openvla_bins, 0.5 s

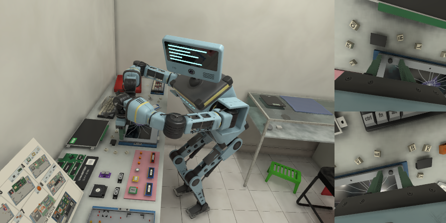R -245 15 1407, -9 87 48, 3 -48 88, 43. L -250 129 1197, -9 87 48, 3 -48 88, 48. Base. Camera 742, 9 -87 -48

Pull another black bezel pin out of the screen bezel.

128 128 128 127 128 128 0 128 128 128 129 128 128 0 128 128 128
